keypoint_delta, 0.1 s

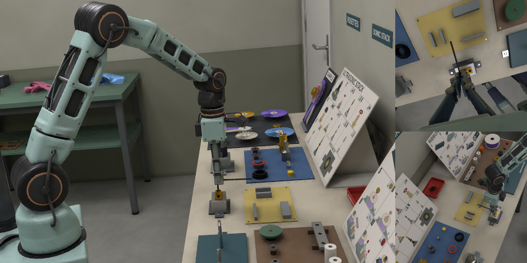R 3 562 1281, 0 100 0, -10 0 -100, 3. Base. Camera 646, -3 31 95, 100 10 0

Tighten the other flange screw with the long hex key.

R500501500500499496500500505
